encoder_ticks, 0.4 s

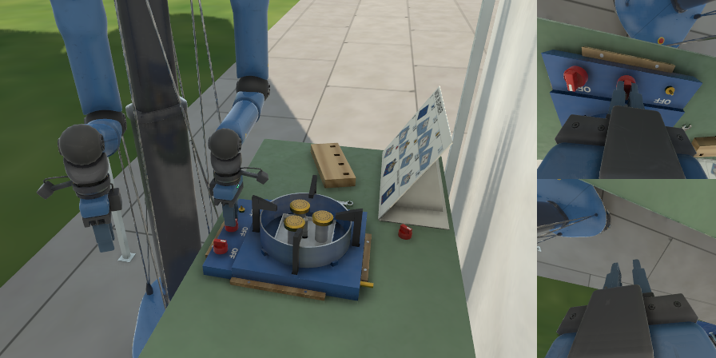R joints 23 -12 125 0 -113 -93, 328 -322 182, 0 0 -100, 94 -35 1, 24. L joints -47 -10 102 -1 -93 -93, 284 3 66, 0 1 -100, -65 76 0, 11. Torso joints 831. Base. Camera 1119 -468 768, -70 50 -52, 59 81 -1
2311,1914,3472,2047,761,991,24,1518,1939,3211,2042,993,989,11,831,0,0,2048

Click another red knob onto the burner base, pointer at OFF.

2313,1919,3467,2048,760,990,24,1518,1944,3181,2043,1017,989,0,831,0,0,2048
